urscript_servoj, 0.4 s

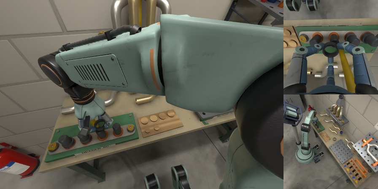R joints -47 4 93 -11 73 -10, 349 300 887, 0 0 -100, 51 86 0, 37, tips 0 -27 146, 23 13 146, -23 13 146. Torso joints 9. Base. Head -14 45. Camera 103 190 1259, 69 -18 -70, -25 -97 0
servoj([-0.8174, 0.0704, 1.6283, -0.1868, 1.2823, -0.1807])
rq_move(189)
set_thumb([0.000, -0.027, 0.146])
set_index([0.023, 0.013, 0.146])
set_middle([-0.023, 0.013, 0.146])
set_torso([0.009])
set_base([0.000, 0.000, 0.0000])
set_head([-0.2505, 0.7792])

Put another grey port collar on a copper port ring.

servoj([-0.8323, 0.0946, 1.6388, -0.1875, 1.2445, -0.1746])
rq_move(216)
set_thumb([0.000, -0.011, 0.139])
set_index([0.004, 0.002, 0.136])
set_middle([-0.003, 0.001, 0.136])
